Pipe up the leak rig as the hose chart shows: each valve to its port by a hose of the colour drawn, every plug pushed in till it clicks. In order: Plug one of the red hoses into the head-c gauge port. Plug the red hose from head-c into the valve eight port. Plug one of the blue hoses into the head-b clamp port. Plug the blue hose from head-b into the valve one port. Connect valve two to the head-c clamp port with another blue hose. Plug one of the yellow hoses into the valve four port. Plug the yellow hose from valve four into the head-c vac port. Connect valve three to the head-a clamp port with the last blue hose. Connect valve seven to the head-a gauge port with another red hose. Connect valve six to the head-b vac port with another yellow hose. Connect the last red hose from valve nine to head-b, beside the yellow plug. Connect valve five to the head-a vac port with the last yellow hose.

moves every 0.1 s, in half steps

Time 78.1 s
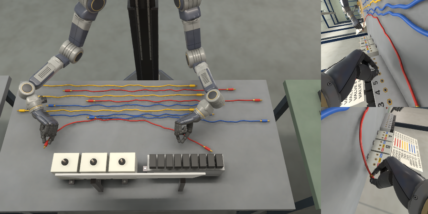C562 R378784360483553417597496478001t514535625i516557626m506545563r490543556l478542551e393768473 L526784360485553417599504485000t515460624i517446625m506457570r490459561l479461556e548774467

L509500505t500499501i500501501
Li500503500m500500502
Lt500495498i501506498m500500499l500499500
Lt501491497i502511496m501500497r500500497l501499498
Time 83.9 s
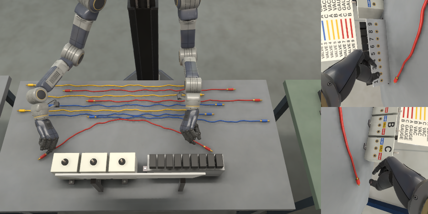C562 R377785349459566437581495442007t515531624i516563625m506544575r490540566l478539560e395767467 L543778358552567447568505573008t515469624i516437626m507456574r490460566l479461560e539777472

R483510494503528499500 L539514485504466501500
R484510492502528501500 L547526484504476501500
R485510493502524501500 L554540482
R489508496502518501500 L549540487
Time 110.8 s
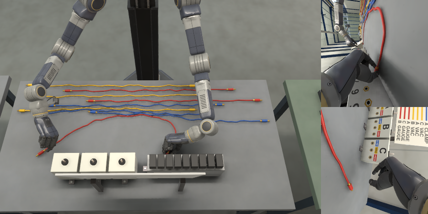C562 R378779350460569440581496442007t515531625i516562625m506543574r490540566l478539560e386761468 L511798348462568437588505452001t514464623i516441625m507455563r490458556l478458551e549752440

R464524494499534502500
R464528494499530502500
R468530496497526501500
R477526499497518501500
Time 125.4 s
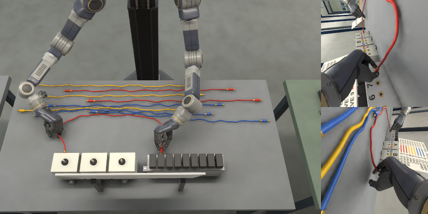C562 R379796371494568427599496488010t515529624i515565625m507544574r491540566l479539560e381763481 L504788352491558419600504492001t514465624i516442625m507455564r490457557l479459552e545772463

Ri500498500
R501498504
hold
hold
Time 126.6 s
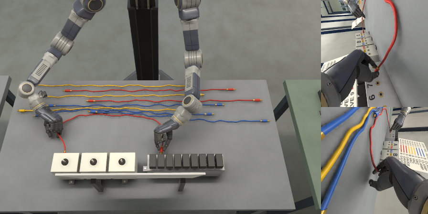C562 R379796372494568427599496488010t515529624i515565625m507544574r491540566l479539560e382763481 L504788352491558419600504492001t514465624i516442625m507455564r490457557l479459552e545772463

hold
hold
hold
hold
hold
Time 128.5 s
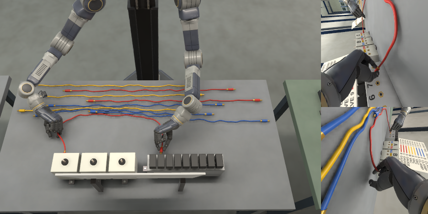C562 R379796372494568427599496488010t515529624i515564625m507544574r491540566l479539560e382763481 L504788352491558419600504492001t515465624i516442625m507455564r490457557l479459552e545772463

hold
hold
hold
Ri500499500
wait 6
Ri500500501
hold
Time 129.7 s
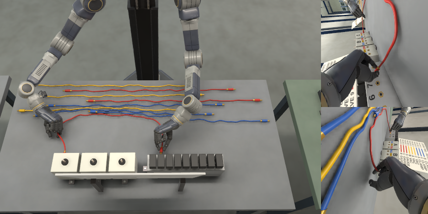C562 R379796372494568427599496488011t515529624i515565626m507544574r491540566l479539560e382763481 L504788352491558419600504492001t515464624i516442625m507455564r490457557l479459552e545772463

hold
hold
Ri500498499
Lt500498499i500504499
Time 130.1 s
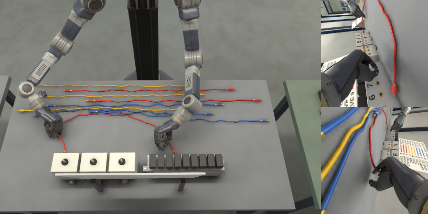C562 R379796372494568427599496488011t515529624i515565626m507544574r491540566l479539560e382763481 L504788352491558419600504492000t516459622i517446624m507455564r490457557l479459552e545772463

L501500503t499502502i499498502m499501510r500503509l500502508
Lt499501502i499499502
Li500501501
L501498503t500496501i501505500m500500503
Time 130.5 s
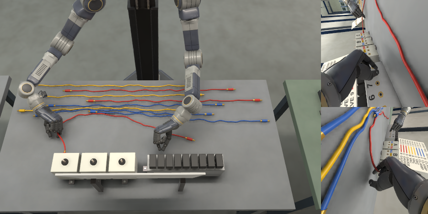C562 R379796372494568427599496488010t515529624i515564625m507544574r491540566l479539560e382763481 L504788352491558419600504492000t515460624i516446626m506456574r490460566l478461560e545772463

Lt501497499i501504499
Lt501491497i501510497m500500498r500500498l501500498
Lt501493497i501507497m500500498
L501498498t500501499i500499499m500500499r500499500l500500499
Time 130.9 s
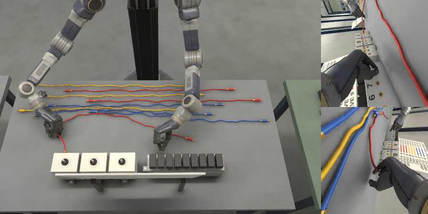C562 R379796372494568427599496488010t515529624i515564625m507544574r491540566l479539560e382763481 L504788352491558419600504492000t515459624i517448625m506457573r490460564l479461558e545772463

L501492503t500508500i499491500m500500501r500500501l500500501
L501482509500498500500t500510500i499489500m500500502r500500502
L502472513500492500500
L503464516502482501500
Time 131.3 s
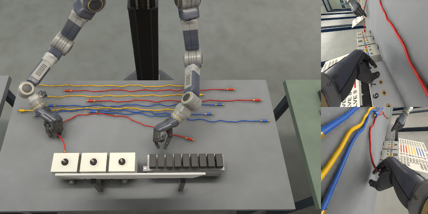C562 R379796372494568427599496488010t515529624i515564625m507544574r491540566l479539560e382763481 L504784354495559419600504497006t515468624i516438625m506456575r490460566l479461559e545773464

L509464518502472501500
L513466517501468503500
L520472515503466503500
L527480515503464503500
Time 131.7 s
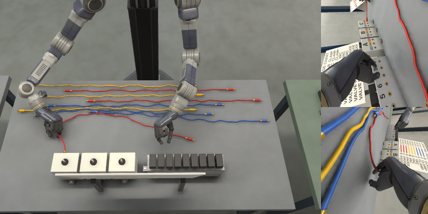C562 R379796372494568427599496488010t515529624i515565625m507544574r491540566l479539560e382763481 L508778357511560421598506517007t515469624i516437625m506456575r490460566l479461559e543775469

L529488514503462503500
L530494512504464501500
L530498510502464501500
L528502509502464501500
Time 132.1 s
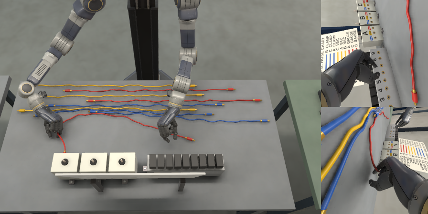C562 R379796372494568427599496488010t515529624i515564625m507544574r491540566l479539560e382763481 L516777359533562429588506547007t515469624i516437625m506456575r490460566l479461559e540777473

Ri500500499 L528504509503464503500
L528504509503464503500
L528506509504464501500
L529510508504464501500
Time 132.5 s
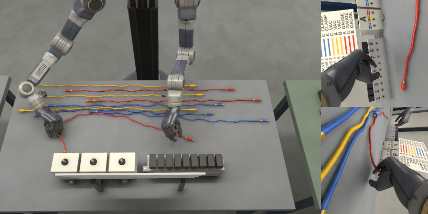C562 R379796372494568427599496488010t515529624i515565625m507544574r491540566l479539560e382763481 L522779361549565442572506569007t515469624i516437625m506456575r490460566l479461559e537778474

L529512508501464503500
Ri499500500 L529512508501462503500
Ri499499501 L531516508504462501500
L532520506504464501500
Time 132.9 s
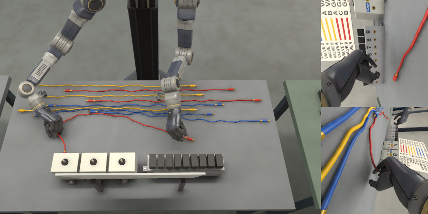C562 R379796372494568427599496488011t515529624i515565625m507544574r491540566l479539560e382763481 L528782363561567457553506584007t515469624i516437625m506456575r490460566l479461559e534778474

L530522506502468501500
Ri500499500 L529524508502470501500
Ri500499500 L525522508501478503500
L519518506502488501500
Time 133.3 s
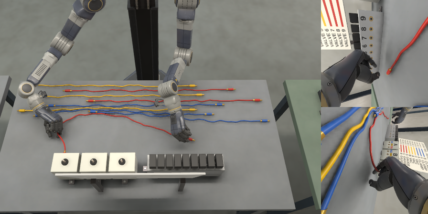C562 R379796372494568427599496488010t515529624i515565626m507544574r491540566l479539560e382763481 L534787365568568472534505594007t515469624i516437625m506456575r490460566l479461559e533777472

L513512504
Ri500498499 L508504503500498500500
hold
hold
L499500502
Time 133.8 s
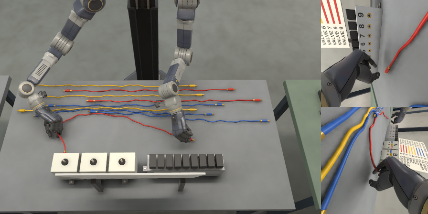C562 R379796372494568427599496488010t515529624i515564625m507544574r491540566l479539560e382763481 L536788365569568474532504595007t515469624i516437625m506456575r490460566l479461559e533777473

L500506506
L499514510500502500500
L497526514
L497532514
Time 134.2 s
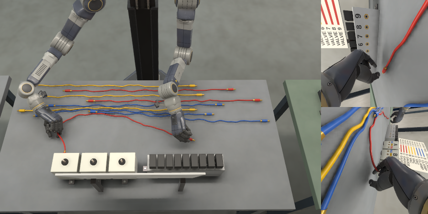C562 R379796372494568427599496488010t515529624i515564625m507544574r491540566l479539560e382763481 L535791366568568474532504595007t515469624i516437625m506456575r490460566l479461559e533778475

L499534510
L501530504
L501524504
L501514503
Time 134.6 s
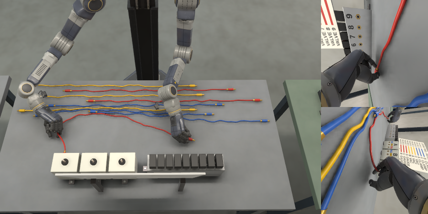C562 R379796372494568427599496488010t515529624i515564625m507544574r491540566l479539560e382763481 L535798368568568474532504595007t514469624i516437625m506456575r490460566l479461559e533779478

Ri500499500
Ri500500501
Ri500500501 Lt503500501
Ri500499500
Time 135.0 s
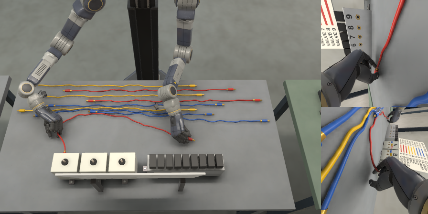C562 R379796372494568427599496488011t515529624i515565626m507544574r491540566l479539560e382763481 L535798368569568473533505594007t513469624i515438625m506456575r490460566l479461559e533779478

Ri500499499 Lt503497501i500502501
R502498501 Lt502495500i500503500
Ri500499499 Lt502494500i500504500
Lt503493500i501506500
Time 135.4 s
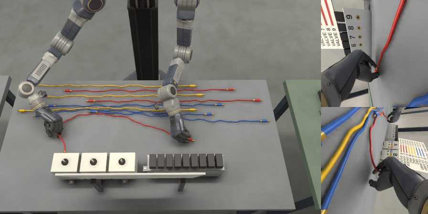C562 R379796372494568427599496488010t515529624i515565625m507544574r491540566l479539560e382763481 L535798368569568473533505594004t513466625i515439626m506457575r490460566l479461559e533779478

Lt502494500
Lt502497499i500503499
L505508504502500501500t502493497i501507497m500500499r500500499
Lt503489496i502511496m500500497r500500497l500500497
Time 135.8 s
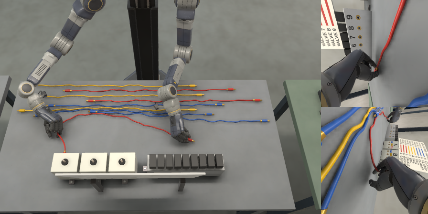C562 R379796372494568427599496488010t515529624i515564625m507544574r491540566l479539560e381763481 L534798367568568473533505594001t513464625i515440626m506456575r490460566l479461559e533779478

Ll501500497
Lt502491497m500500497r500500497
Lm500500497r500500497l501499498
Ri500500501 L503506505502504501500m500500497r500500497l500500498
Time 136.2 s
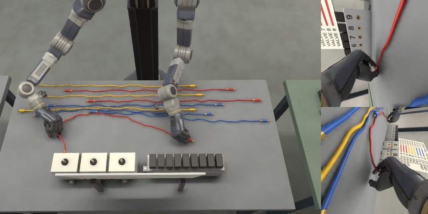C562 R379796372494568427599496488010t515529624i515564625m507544574r491540566l479539560e382763481 L534798367568568472533505594000t514463624i515440626m506456571r490460562l479460556e533779478

L498504506502508501500
L492498506503516499500t502492498m500500497r500500497l500500498
L485492506501526498500
L482486504499532497500t501493498i501509497m500500497r500499497l500499498
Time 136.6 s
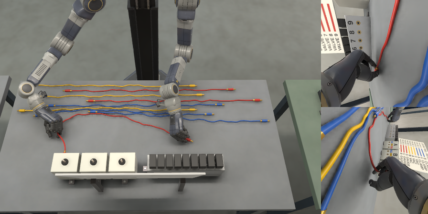C562 R379796371494568427599496488010t515529624i515565626m507544574r491540566l479539560e382763481 L532798368565567465544504590000t514464624i516441626m506456568r490460559l479460553e534780481

Ri499500499 L482482504497536497500t501494498i501506498m500500497r500499499
L481484506497538497500t501495499i501505499m500500499r499498500l500499500
L482486504497538497500l500500501
L482488503497538497500t501493498i501506498m500500501r500499501
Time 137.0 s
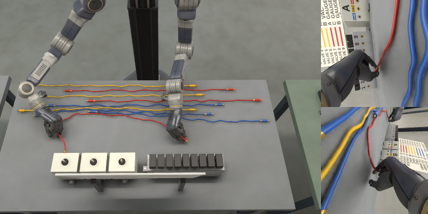C562 R379796372494568427599496488010t515529624i515565625m507544574r491540566l479539560e381763481 L527794368555565447567504574001t514464625i516441626m506456566r490459558l478459553e536781486

L482488503497538497500t501492498i501507498
L482490503497538497500t501491497i501508497m500500499r500499500
L480490502497538497500t501491497i501509497r500499498l500499499
L481490500496538499500t501490497i501510497m500499498l500499498
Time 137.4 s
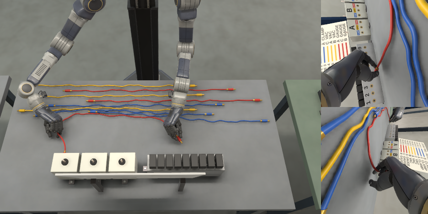C562 R379796372494568427599496488010t515529624i515565625m507544574r491540566l479539560e381763481 L522792367539562432585504552000t514464624i516441626m506456565r490458558l478459553e537781487

L481490500496538499500m500499498r500499498
L482492498496538499500
L480492496498538499500
L478492495497538501500
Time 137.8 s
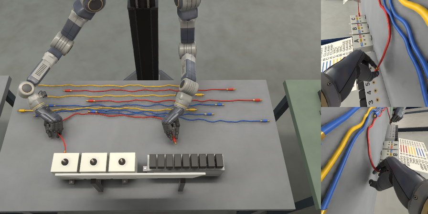C562 R379796372494568427599496488010t515529624i515565625m507544574r491540566l479539560e381763481 L517790366519560422597504526001t513464624i516441626m506455564r490457557l478459551e540780483

L477492494497538501500t501491497i501509497m500500499
L475492492498538499500i501508497
L473492485496538499500t501495498i501505498m500501501r500501500
L467494472497532501500t501495499m500501503r500501502l501501502
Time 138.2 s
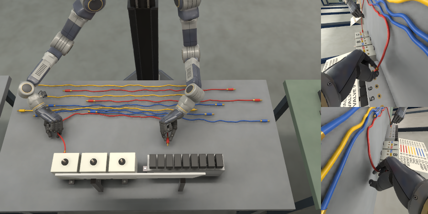C562 R379796372494568427599496488010t515529624i515565625m507544574r491540566l479539560e382763481 L511789363496558419600504497001t513464624i516441625m506455563r490457557l478459551e544777475

L465494461497522501500m500501504
Ri500500501 L472496459500504500500i501505499r500501503l501501502
L480498464500490500500t501493498
L491498476500488500500i501507498
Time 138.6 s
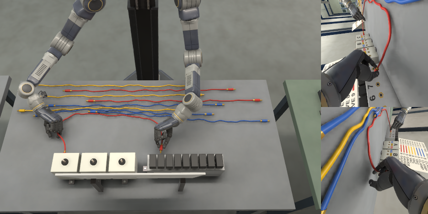C562 R379796371494568427599496488011t515529624i515565626m507544574r491540566l479539560e382763481 L504788354491558419600504492001t514464625i516441626m506456567r490459560l479460554e545773465

L497500489500492500500t501492498i501508498m500500499r499500499
Lt501494498l500499499
Ri500499499 L502500501499498502500t501495499i501505499
Lm500500501l500500501
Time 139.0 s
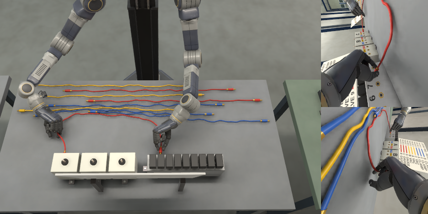C562 R379796372494568427599496488010t515529624i515565626m507544574r491540566l479539560e382763481 L504788353494558419600504496001t514464625i516441626m506456566r490459559l478459553e544773465

Ri500499499 L501498503i500505498r500500501
Lt501494498i500506498
L503498499504496499500t501493498i501507498l501500500
L506496496507494498500t501492498i501507498m500500499r500500499
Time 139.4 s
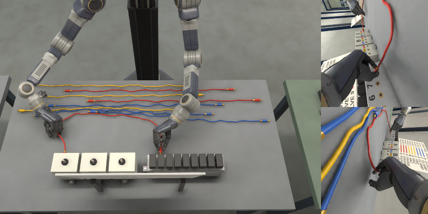C562 R379796372494568427599496488010t515529624i515564625m507544574r491540566l479539560e382763481 L504788353494558419600504496001t514464625i516441626m506456567r490459560l478460554e544773464

L502494494509492499500l500500499
L500496494508492501500
L499496491506496500500
L499496489504498499500
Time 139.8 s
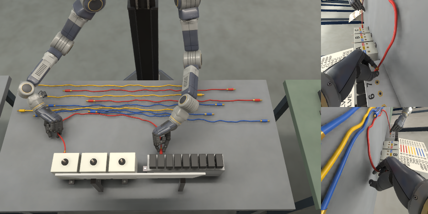C562 R379796372494568427599496488010t515529624i515564625m507544574r491540566l479539560e382763481 L504788350499564423600504502000t514464625i516441626m506456566r490459559l478460553e544771461

L499494491506498500500
Ri499501500 L500494494513496500500
L501490492513496500500i501508497m500500499r500499499l501499499
L501490492511496499500t500491497i501509497m500499498r500499498
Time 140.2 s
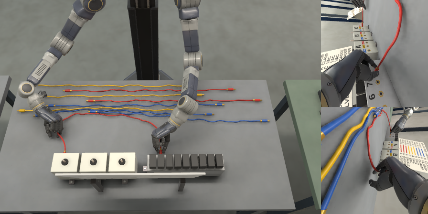C562 R379796372494568427599496488010t515529624i515565625m507544574r491540566l479539560e382763481 L503787349501569428600503504000t514464625i516441626m506456566r490458559l478459553e544769457

L503494492506498500500t500489496i502510496l500499498
L503496492t500487496i502511496m500499498r500499498
Lt500486495i502513495
Ri500500501 Lt500485495i502514495
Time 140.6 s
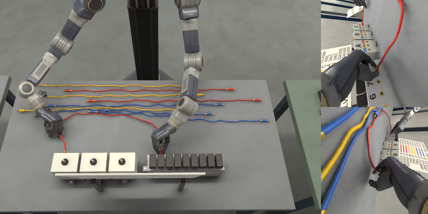C562 R379796372494568427599496488010t515529624i515565625m507544574r491540566l479539560e382763481 L503787348502572430600503505001t514464625i516442625m506455564r490457556l478458551e544767455

Lm500500499
hold
Ri500499500 L503500499t500489496i501511496
Ri500498499 L502502501498502499500t500496499i500504499
L502502501498504499500t500501500i500499500m500500501
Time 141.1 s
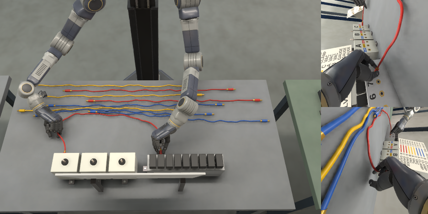C562 R379796372494568427599496488011t515529624i515566626m507544574r491540566l479539560e382763481 L503787348501572430600503505001t514464624i516442625m507455563r490457556l478458551e544767455

L504504501497506501500t500502500i500498500
L504504501497508501500t500503500i500497500
Lt500504500i500496500
L501500503t500503500
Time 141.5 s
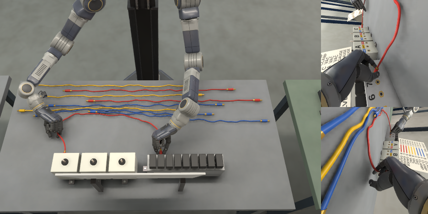C562 R379796371494568427599496488010t515529624i515564625m507544574r491540566l479539560e382763481 L503788348498571429600503500006t514468625i516438625m507455564r490457556l478458551e544767455

Lt500503500i499499500m500501503r500502502l500501501
Li499500500m500500504r500501504l500500503
Li499500500m500501507l500501504
Lt501500500m500500504r500501507
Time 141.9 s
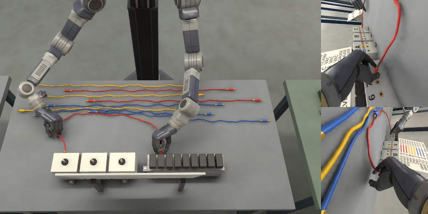C562 R379796372494568427599496488010t515529624i515564625m507544574r491540566l479539560e382763481 L503788348498571429600503500009t514470625i515437625m507455568r490458560l478459554e544767455

Ri499500500 Lt501494500i501505500m500501506r500502507l501502506
Lr500501505
Lt500494500i500505500
Li500503500
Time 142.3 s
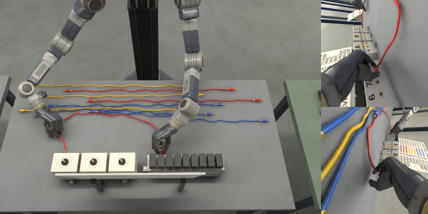C562 R379796372494568427599496488010t515529624i515564625m507544574r491540566l479539560e382763481 L503788348498571429600503500003t515466625i516440626m507456573r490460566l478461559e544767455

Ri500501500 L503498499t501489496i502511496m500500499r500500499l501500499
L501498490t502477491i504522491m500500497r500500497l501500497
L501496484t504470486i506529485
L503494480497500501500m500500497r500500497l501500497
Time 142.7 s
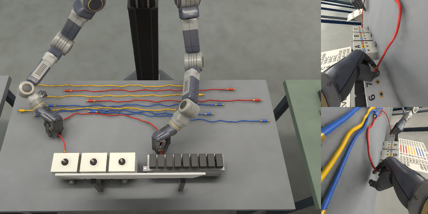C562 R379796372494568427599496488011t515529624i515566626m507544574r491540566l479539560e382763481 L503788347498571430600503500000t517464624i516443625m507456571r490460564l479461557e544766453

Ri500499499 L504494476t502470486m500500497r500500497l501500497
L504494476t500470486m500500497
Ri500499500 L506496483m500500497r500500497l500500498
L505498497m500500497r500500497l500500498
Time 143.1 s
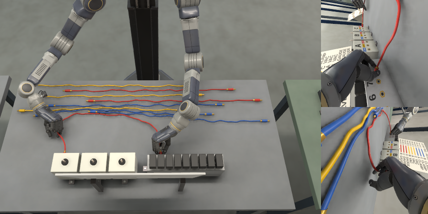C562 R379796372494568427599496488010t515529624i515565625m507544574r491540566l479539560e381763481 L503787345497571429600504500000t519464624i516443625m507456568r490460560l479461554e544765452

L504498501t500470486m500500497l500500498
hold
Lt501470486m500500497r500499498l500499499
hold
hold
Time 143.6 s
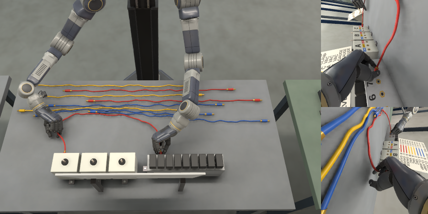C562 R379796372494568427599496488010t515529624i515565625m507544574r491540566l479539560e381763481 L503787345497570429600504500000t518464624i516443625m507456564r490460557l479460552e544766452

R509498499t500494500i499507500 L504498501t500484494i502515494
R519496494500502500500i499508500 L503498503t500499500i500501500m500500501r500501501l500501500
R535494489i500507500e503502497 L503500511t500502500i500499500
R548492482500502500500i500502500e504502495 L503502524t500503500i500498500
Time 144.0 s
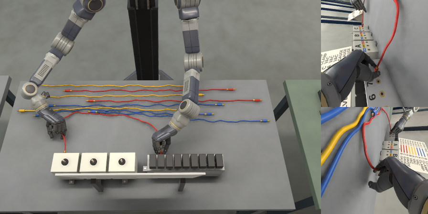C562 R383795370493568427599496487019t515524624i515572625m507544574r491540566l479539560e382763481 L503787346498570429600504500003t518466625i516441625m507456564r491460558l478461552e544766454

R554490478500502500500 L501508549500498500500t501503499i500497499
R554488476500502500500i500499500 L496512568t500508500i500492500m500500502r500500502l501500502
R547482473500502500500 L492516575498498499500t498508500i499492500m500501505l501500503
R539476471500504500500 L487518576498498499500m500500504r500499505l501501503
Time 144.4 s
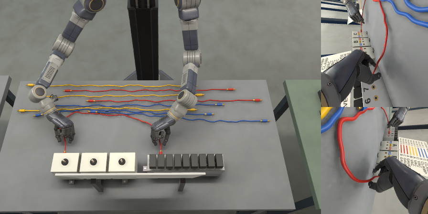C562 R394793364492568427599496486020t515523624i515571625m507544574r491540566l479539560e384763477 L502790359499570428600503501013t518473624i516434625m507456566r491461560l479461554e543774465

R528462478 L490520575499496502500t498502500m500502504r500500504l500499504
R520452490500502500500 L498522569499496502500m499501504l500500504
R512444502 L525518551498496499500t499500500r500500502
R508444509498502499500e485486501 L556512527r499500502l500500502
